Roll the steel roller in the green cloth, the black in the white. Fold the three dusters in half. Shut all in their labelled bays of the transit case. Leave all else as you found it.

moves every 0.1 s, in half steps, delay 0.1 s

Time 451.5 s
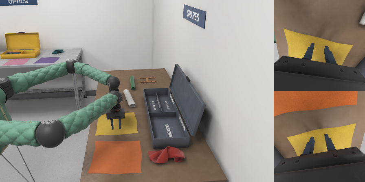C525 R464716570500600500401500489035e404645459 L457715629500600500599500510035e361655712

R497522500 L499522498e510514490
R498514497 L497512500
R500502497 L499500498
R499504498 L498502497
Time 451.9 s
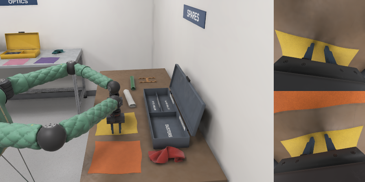C525 R463722570500600500401500489035e405648459 L457722629500600500599500511035e361657711

L499502498
R499502498500500500497 L499500498500500500497
L499500498500500500496
L499500498500500500490
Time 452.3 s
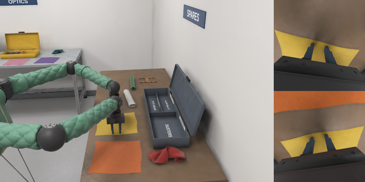C525 R464722570500600500401500489035e405649459 L457722629500600500599500511031e361657711

hold
L499500498500500500509
hold
hold
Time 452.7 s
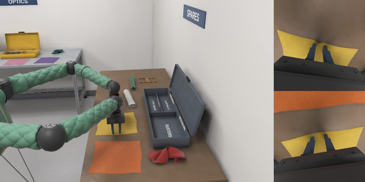C525 R464722570500600500401500489032e405649459 L457722629500600500599500511024e361657711

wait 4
R496502498500500500492 L499500498500500500492
hold
L497500500500500500492
R499502498
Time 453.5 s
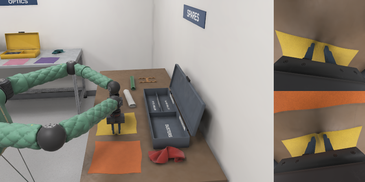C525 R463722570500600500401500489024e405649459 L457722629500600500599500511027e361657711

R499502498502500499493 L498500497500500500493
hold
L496500498500500500493
hold
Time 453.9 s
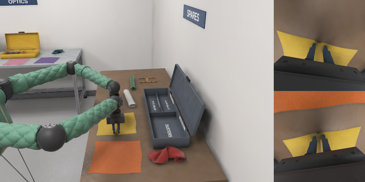C525 R463722570500600500401500489017e405649459 L457722629500600500599500511025e361657711

hold
R499502498500500500493 L499500498500500500492
hold
R498502497500500500495 L499500498500500500495
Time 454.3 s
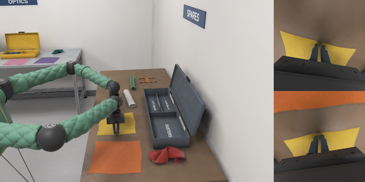C525 R464722570500600500401500489011e405649459 L457722629500600500599500511010e361657712

R498502497500500500495 L497500500500500500495
L497500500
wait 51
R498496497 L497496500
R498490497 L497488500
